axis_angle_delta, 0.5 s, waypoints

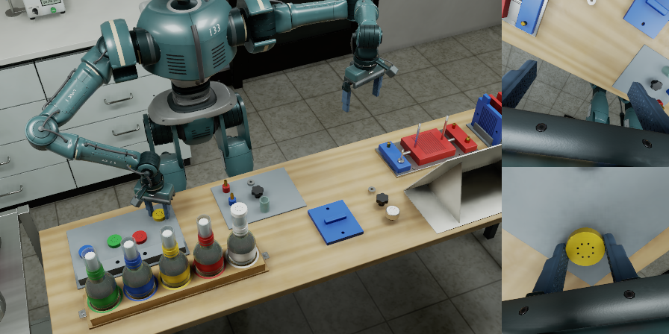R 320 -216 821, 0 0 -100, -55 -83 0, 43. L 371 420 1119, 1 0 -100, 29 -96 1, 110. Base. Camera 1576 -302 2169, -69 22 -69, 33 94 -3

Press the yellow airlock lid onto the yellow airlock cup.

right position: 1.8 -0.1 3.6; gripper: 3.4
base: 0.0 0.0 0.0
